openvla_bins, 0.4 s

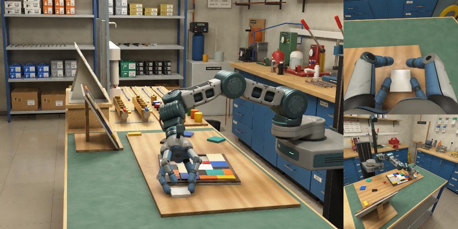R 28 207 1428, 10 81 -58, -78 43 47, 68, tips 0 -37 154, 31 0 153, 0 50 157, -50 0 157. Base. Camera 563, 1 -98 -22

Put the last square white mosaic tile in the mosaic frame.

128 117 126 128 128 128 105 128 116 132 147 128 134 128 146 134 110 128 134 128 128 128
